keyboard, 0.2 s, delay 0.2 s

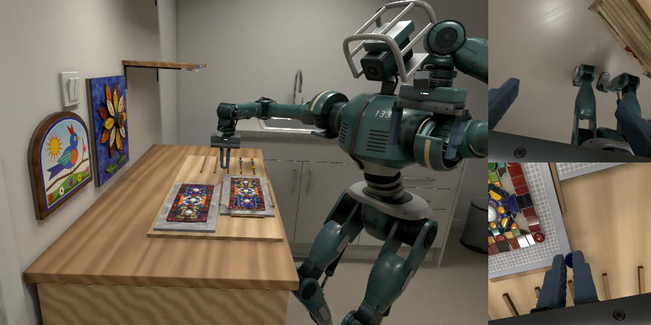R -56 379 1195, -1 100 1, -100 -1 -2, 9. L 372 142 647, 0 100 0, -55 0 84, 110. Base. Camera 449, 2 29 96, 100 -5 0

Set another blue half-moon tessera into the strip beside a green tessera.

R> d18 f2 s30 x9
